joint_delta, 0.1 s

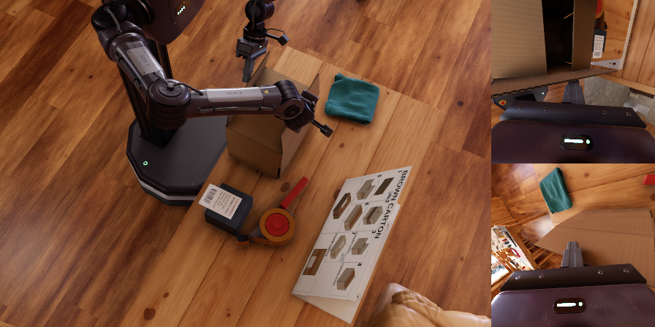R joints 102 31 -113 81 -48 39 -27, 549 -47 282, -13 56 -82, -7 -83 -56, 0. L joints 103 39 -111 133 -39 -10 -1, 350 -38 281, 13 -57 -81, -4 -82 57, 0. Torso joints 823. Base. Camera 804 -821 1624, -21 36 -91, 86 51 0

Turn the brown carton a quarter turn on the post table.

R498514507511489487533500 L504513499503493506499501 B500500500
